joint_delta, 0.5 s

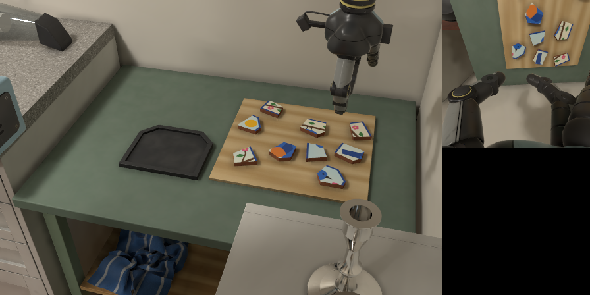R joints 48 54 12 89 -16 39 -24, 626 -477 1021, -1 0 -100, 100 -7 -1, 39, tips 0 -32 176, 30 125 157, 0 30 178, -30 124 157. Torso joints 733. Camera -246 -537 1587, 73 27 -63, 32 -95 -3

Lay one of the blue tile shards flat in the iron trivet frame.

R500498500500501502499501t500500500i500500500m500500500r500500500 T452
